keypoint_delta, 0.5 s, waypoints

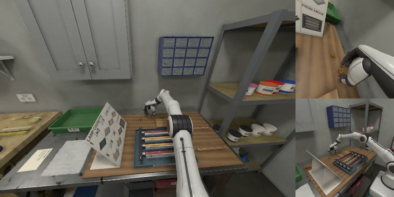R 19 616 818, -1 100 1, -80 -2 60, 42, tips 21 35 177, 34 98 178, 9 98 177, -14 57 94, -31 56 85. Base. Head -5 28. Camera 680, 0 47 89, 100 0 0

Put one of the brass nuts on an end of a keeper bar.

R501504502502500498494499502t500499500i500500500m500500500r500500500l500500500 B500500500
